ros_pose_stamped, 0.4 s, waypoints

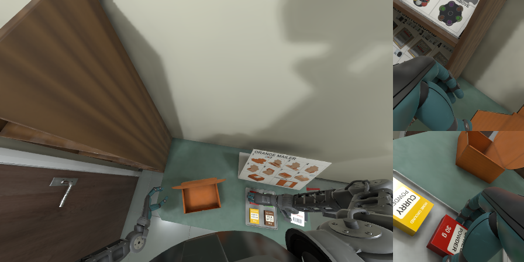R 31 -365 842, 1 1 -100, 34 94 1, 51, tips 16 14 124, 21 80 125, 4 80 125, -13 79 122. L 193 179 1008, 31 -81 -50, -93 -37 1, 36, tips 15 -21 125, 21 -72 125, 4 -73 125, -13 -73 122. Base. Head -12 69. Camera 215 -12 1810, 35 -8 -93, -21 -98 0
right_pose: {position: {x: 0.0308, y: -0.3651, z: 0.8418}, orientation: {x: 0.172, y: 0.985, z: 0.004, w: 0.004}}
right_gripper: {position: 0.0508}
right_thumb: {thumb_x: 0.0159, thumb_y: 0.0141, thumb_z: 0.1245}
right_index: {index_x: 0.0211, index_y: 0.0796, index_z: 0.1251}
right_middle: {middle_x: 0.0039, middle_y: 0.0803, middle_z: 0.1249}
right_ring: {ring_x: -0.0128, ring_y: 0.0792, ring_z: 0.1219}
left_pose: {position: {x: 0.1925, y: 0.1787, z: 1.0077}, orientation: {x: 0.716, y: -0.486, z: 0.412, w: 0.285}}
left_gripper: {position: 0.0360}
left_thumb: {thumb_x: 0.0149, thumb_y: -0.0213, thumb_z: 0.1246}
left_index: {index_x: 0.0212, index_y: -0.0720, index_z: 0.1250}
left_middle: {middle_x: 0.0039, middle_y: -0.0727, middle_z: 0.1254}
left_ring: {ring_x: -0.0128, ring_y: -0.0730, ring_z: 0.1219}
base: {forward: 0.0000, left: 0.0000, turn_left: 0.000}
head: {pan: -0.211, tilt: 1.201}

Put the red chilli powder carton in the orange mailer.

right_pose: {position: {x: 0.0306, y: -0.3646, z: 0.8774}, orientation: {x: 0.172, y: 0.985, z: 0.005, w: 0.004}}
right_gripper: {position: 0.0349}
right_thumb: {thumb_x: 0.0159, thumb_y: 0.0321, thumb_z: 0.1215}
right_index: {index_x: 0.0211, index_y: 0.0686, index_z: 0.1241}
right_middle: {middle_x: 0.0039, middle_y: 0.0733, middle_z: 0.1239}
right_ring: {ring_x: -0.0127, ring_y: 0.0759, ring_z: 0.1210}
left_pose: {position: {x: 0.1925, y: 0.1788, z: 1.0077}, orientation: {x: 0.716, y: -0.486, z: 0.412, w: 0.285}}
left_thumb: {thumb_x: 0.0151, thumb_y: -0.0214, thumb_z: 0.1246}
left_index: {index_x: 0.0212, index_y: -0.0721, index_z: 0.1250}
left_ring: {ring_x: -0.0128, ring_y: -0.0735, ring_z: 0.1218}
